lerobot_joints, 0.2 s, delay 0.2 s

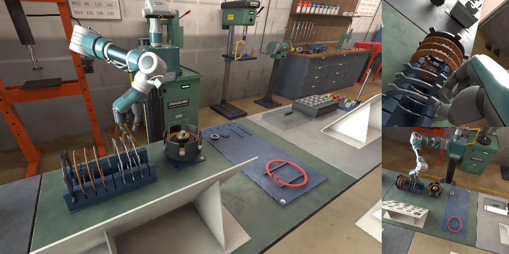R joints 121 41 -126 83 -96 101 -56, 589 -323 204, -1 0 -100, -1 -100 0, 4, tips 15 33 124, 16 60 126, 7 43 74, -10 40 66, -22 40 60. Torso joints 694. Base. Camera 1167 -427 524, -75 45 -49, 50 86 2
{"j1.pos": 120.6, "j2.pos": 40.5, "j3.pos": -125.6, "j4.pos": 83.3, "j5.pos": -95.7, "j6.pos": 100.6, "j7.pos": -56.0, "grip.pos": 4, "thumb_x.pos": 14.7, "thumb_y.pos": 33.2, "thumb_z.pos": 124.4, "index_x.pos": 16.1, "index_y.pos": 60.4, "index_z.pos": 125.8, "middle_x.pos": 6.6, "middle_y.pos": 43.4, "middle_z.pos": 74.3, "ring_x.pos": -10.0, "ring_y.pos": 40.3, "ring_z.pos": 66.1, "little_x.pos": -21.5, "little_y.pos": 39.5, "little_z.pos": 59.7, "t1.pos": 694.1, "forward.pos": 0.0, "left.pos": 0.0, "turn_left.pos": 0.0}

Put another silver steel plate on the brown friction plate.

{"j1.pos": 120.2, "j2.pos": 40.7, "j3.pos": -125.7, "j4.pos": 83.6, "j5.pos": -96.0, "j6.pos": 100.2, "j7.pos": -55.3, "grip.pos": 4, "thumb_x.pos": 14.6, "thumb_y.pos": 33.1, "thumb_z.pos": 124.4, "index_x.pos": 16.0, "index_y.pos": 60.8, "index_z.pos": 125.6, "middle_x.pos": 6.6, "middle_y.pos": 43.4, "middle_z.pos": 74.4, "ring_x.pos": -10.1, "ring_y.pos": 40.3, "ring_z.pos": 66.1, "little_x.pos": -21.1, "little_y.pos": 39.6, "little_z.pos": 59.4, "t1.pos": 694.0, "forward.pos": 0.0, "left.pos": 0.0, "turn_left.pos": 0.0}
